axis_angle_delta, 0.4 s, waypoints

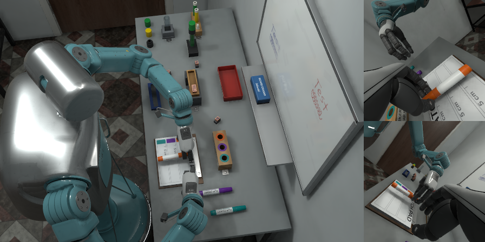R 422 -122 109, 5 32 -95, 16 93 32, 34, tips 15 23 124, 21 71 125, 4 71 125. L 428 22 56, 2 -4 -100, -11 99 -5, 12, tips 15 -32 124, 22 -58 126, 4 -60 125. Base. Camera 375 -581 1326, 4 51 -86, 99 -12 -3

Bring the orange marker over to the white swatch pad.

right position: 0.0 0.0 0.0; gripper: 3.4; thumb: 0.0 -0.1 0.0; index: 0.0 0.0 0.0; middle: 0.0 0.0 0.0
left position: -1.2 -1.3 -1.4; rotation: 0.05 0.03 -1.00 15.7; gripper: 0.0; thumb: 0.2 -1.6 -0.5; index: -0.2 1.1 -0.4; middle: -0.1 0.5 -0.2
base: 0.0 0.0 0.0
